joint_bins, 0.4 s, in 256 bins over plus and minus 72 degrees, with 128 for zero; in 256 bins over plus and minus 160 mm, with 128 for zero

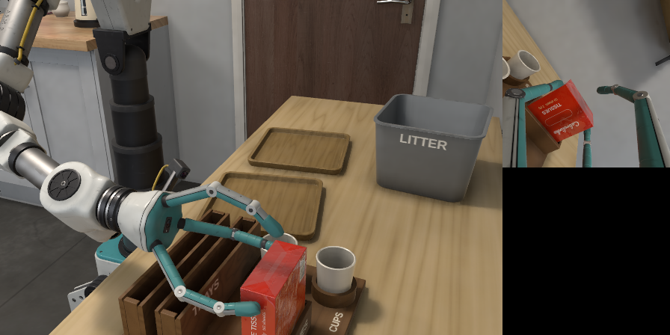R joints -7 42 10 76 -13 16 115, 630 -649 156, 100 -7 -4, -4 -86 50, 91, tips 0 -59 199, 27 15 198, -55 34 199. Torso joints 406. Base. Camera 778 -1090 497, -33 84 -44, 93 36 -1

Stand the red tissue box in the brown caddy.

130 125 128 124 128 130 124 110 128 128 128 128 128 128 128 128 128 128 128 128 128
